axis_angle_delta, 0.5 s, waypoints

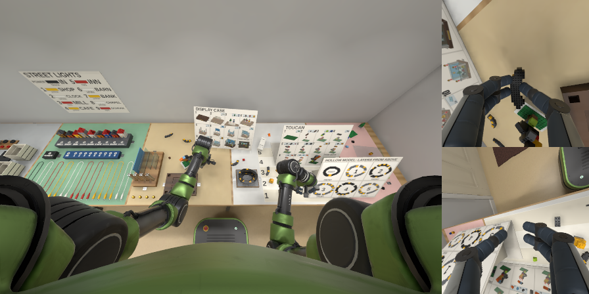R 300 -444 178, -19 -37 -91, 17 90 -40, 26, tips 0 -22 146, 12 21 147, -12 21 147. L 521 99 77, 31 -9 -95, -83 46 -32, 11, tips 0 15 145, 12 -13 146, -12 -13 147. Base. Head 0 59. Camera 99 -1 960, 51 0 -86, 0 -100 0

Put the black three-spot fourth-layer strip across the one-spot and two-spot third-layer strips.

right position: 9.5 10.8 -0.8; rotation: -0.70 -0.19 0.69 48.1; gripper: 2.6; index: 0.0 -0.1 0.1; middle: 0.0 0.0 0.0
left position: -1.7 -3.9 4.9; rotation: -0.37 0.06 0.93 47.1; gripper: 0.0; thumb: 0.0 -0.4 -0.1; index: 0.0 0.2 0.0; middle: 0.0 0.3 -0.1
base: 0.0 0.0 0.0
